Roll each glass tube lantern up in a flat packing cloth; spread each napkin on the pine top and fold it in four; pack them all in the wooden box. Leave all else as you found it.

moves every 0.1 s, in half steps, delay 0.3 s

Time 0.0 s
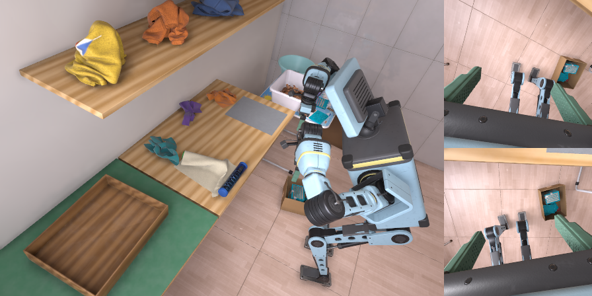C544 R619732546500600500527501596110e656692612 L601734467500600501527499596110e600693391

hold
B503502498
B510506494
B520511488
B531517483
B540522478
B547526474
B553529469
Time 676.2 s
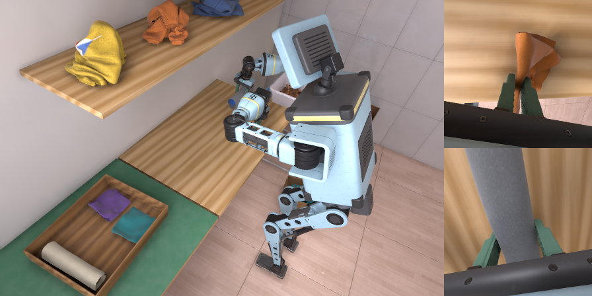C544 R554764644494600504414493551050e634703635 L574766573506600507569491572012e535710501

R505470496 L501470503499500502500
R504474498 L501474503499500502500
R504478498 L501478503499500502500
R504484498 L501484503
R503488499 L500488500
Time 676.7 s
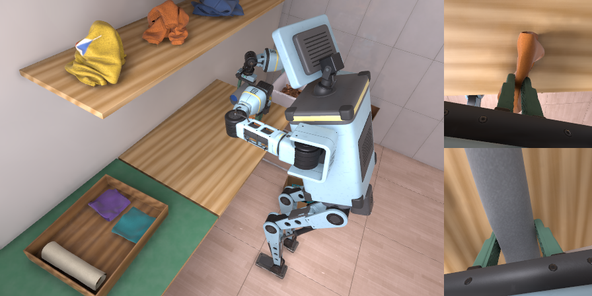C544 R556756643494600504415493551050e636699636 L574757574504600505569494572012e535706503

hold
hold
hold
hold
hold
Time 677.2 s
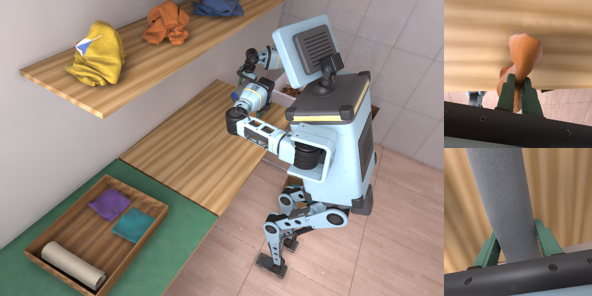C544 R557752643494600504415493551050e637697636 L575753575503600505569494572012e535704504

hold
hold
hold
hold
hold
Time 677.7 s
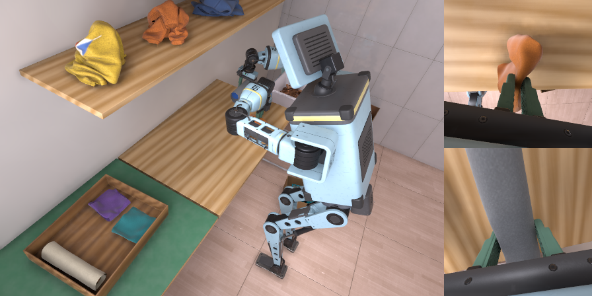C544 R557752643494600504415493551050e637697636 L575753575503600505569494572012e535704504

hold
R500498500500496500500 L500496500499500502500
R500496500500492500500 L500490500501500503500
R501496498500488500500 L498482499501500505500
R501496498499484497500 L497476498503500507500
R503494499499478497500 L497470498504498509500
R503492499499474497500 L495464497504498512500
R504492498499470497500 L498456496506498513500e496464502
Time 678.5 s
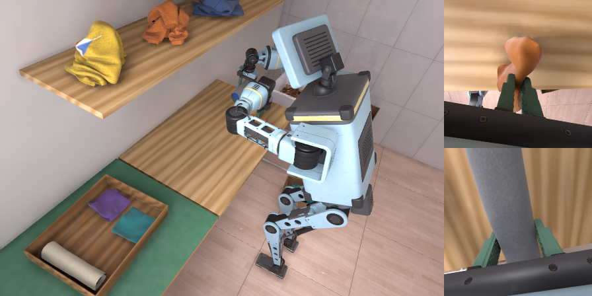C544 R557752643494600503412493547050e637697636 L574751574501600505569496572012e535702505

R502492497499466497500 L498452496506496513500e496460500
R504492498499464497500 L496452495505496515500
R504492498499466497500 L496452495505498515500
R504494498499466497500 L494452494505498515500
R504492498499464497500 L493450496508498514500
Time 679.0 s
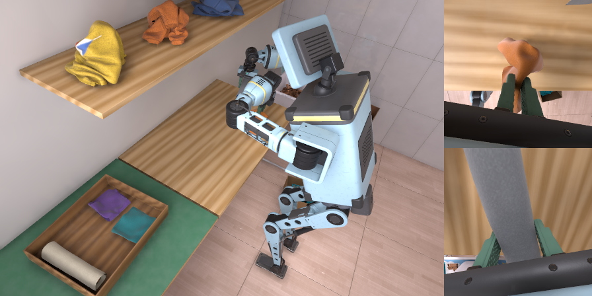C544 R557751642496600501403496522050e636697636 L573741573490599510568499574012e534694505

R504490498501464498500 L491452495508498514500e501446498
R503492495501466498500 L487456490506498513500e498438492
R504492493499466497500 L483458485506498513500e493446484
R503494490499464497500 L480462483506498513500
R504494489500464500500 L473466479506498513500
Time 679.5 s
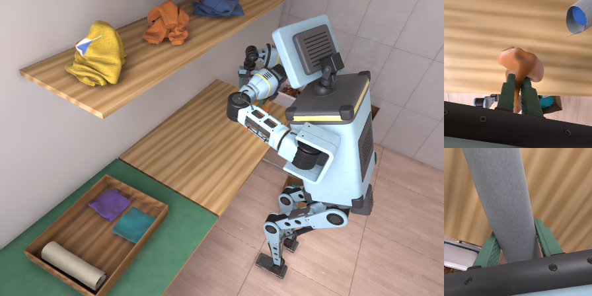C544 R558749642498600500401498489050e636696636 L572728572476596516566504575011e535684505

R505494487500464500500 L469468477507498511500e483464471
R505492487500466500500 L467472473507498511500e483450462
R505492484500466500500 L464472471505498510500e483460462
R505494484500464500500 L462472470505498510500e480474460
R504494486500464500500 L464474471505500510500
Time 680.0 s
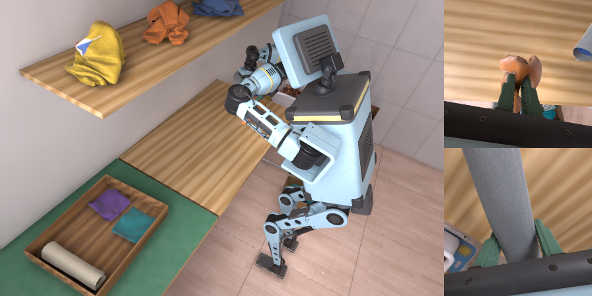C544 R559747639500600500410500457050e637695636 L566718567465591521564507577011e532672499

R505492487500466500500 L464472471507500511500
R507492485500464500500 L464474471507498511500
R507492485500464500500 L464474471507498511500
R505494484500464500500e502490501 L464472471507498511500
R505494484500466500500 L462472470507500511500
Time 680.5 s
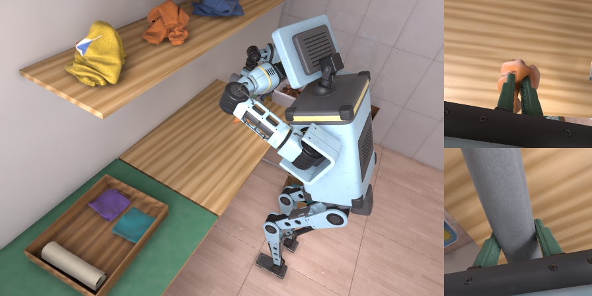C544 R561746635500600500429500430050e638695637 L556711559456586527563508578011e526665489

R503494483498466499500 L463476468505500510500
R502496480498464499500 L464478467505498510500
R500496477500464500500 L462480466505498508500
R498496476500466500500 L462484463503500507500e485494444
R494496471500466500500 L462488458503500507500e486498442
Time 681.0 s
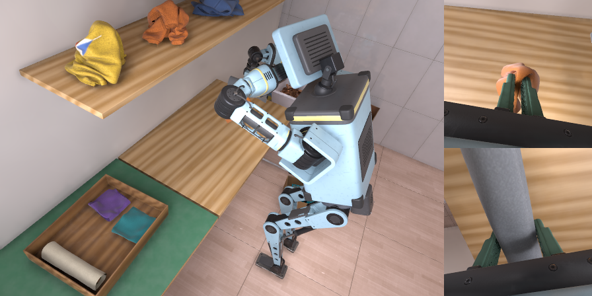C544 R562744631500600500456500410050e639693637 L545704551447579532561509579011e522661477

R493496465500464500500 L461492453e485502435
R491496464500464500500 L460496450501500503500e486506431
R489496461500464500500 L460498450501500503500e488508430
R488498458500464500500 L460498450501500503500
R489500461500466500500 L460498450
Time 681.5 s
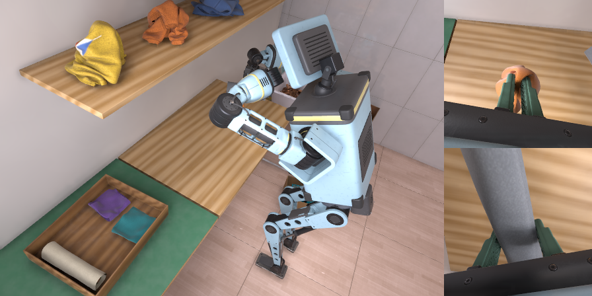C544 R561744623500600500488500401050e637693637 L535700541442574534560510579011e518661462

R489498461500466500500 L461500449
R487498460500464500500 L461500449501500503500
R487498460500464500500 L461500449
R487498460499464502500 L459498447499502502500
R489498461499464502500 L459498447499502502500
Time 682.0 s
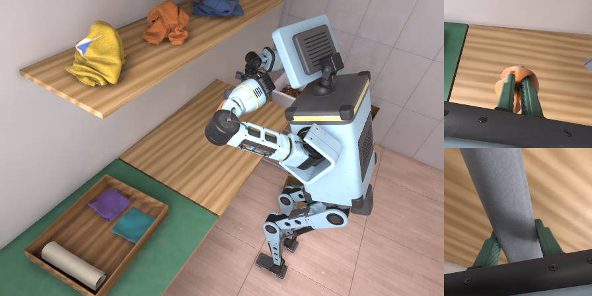C544 R558743613500600500522500402050e631693635 L524699527441573535560510579011e515664442

R489498461500464500500 L461500449
R489498461500466500500 L461500449501500503500
R487498460500466500500 L458498449
R488498458500464500500e473494486 L460498450
R490498459500464500500e473492486 L461500449501500503500
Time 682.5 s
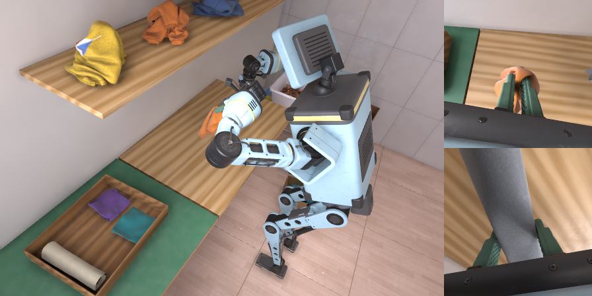C544 R554743602500600500553500415050e625694632 L513699513440572536561511579011e518671422

R489498461500466500500 L461500449
R489500463500468500500 L463500452
R489498468500472500500 L466498459
R492498474498476499500 L474498466499500502500
R493498480498480499500 L480498472
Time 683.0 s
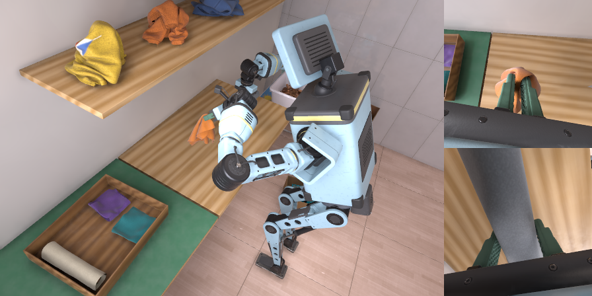C544 R551743591500600500578500437050e618693629 L502699500439570537561512579011e525677405

R496500484500486500500 L485500482
R497500489500492500500 L490500489502500501500
L495500492
L499500497
hold
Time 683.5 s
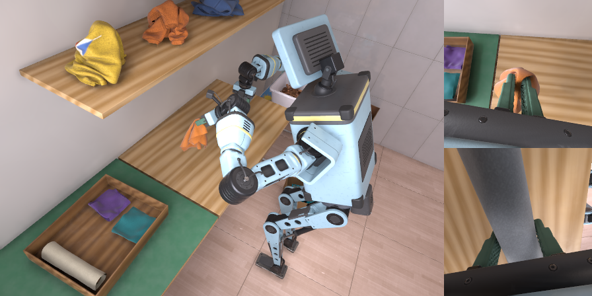C544 R549743584500600500589500455050e613693626 L495698491438570536561513578011e530680397

hold
hold
hold
hold
hold
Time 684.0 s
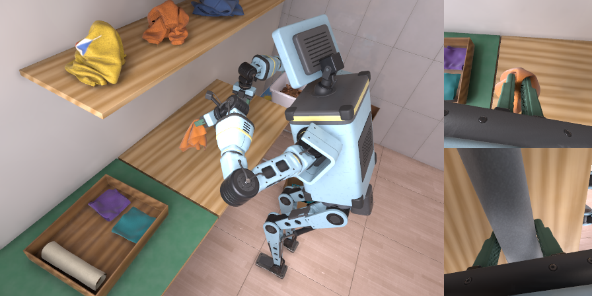C544 R549743583500600500590500456050e613693626 L494698490438569537561513579011e531680395

hold
hold
hold
hold
hold
